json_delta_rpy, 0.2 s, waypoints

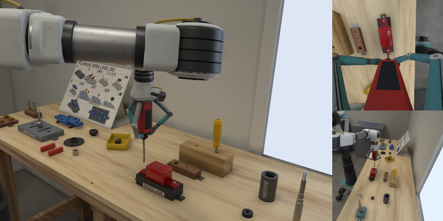R 460 -91 147, 0 0 -100, -90 43 0, 26, tips 0 -19 166, 18 10 166, -17 9 166. Base. Camera -67 -851 567, 60 74 -32, 78 -62 2

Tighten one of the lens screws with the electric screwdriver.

{"arm": {"position": {"x": 0.4, "y": -0.2, "z": 0.3}, "grip": 0.07, "thumb": {"thumb_x": 0.0, "thumb_y": 13.7, "thumb_z": -7.7}, "index": {"index_x": -19.0, "index_y": -11.0, "index_z": -11.8}, "middle": {"middle_x": 17.7, "middle_y": -8.8, "middle_z": -9.8}}, "base": {"forward": 0.1, "left": -0.2, "turn_left": 0.0}}
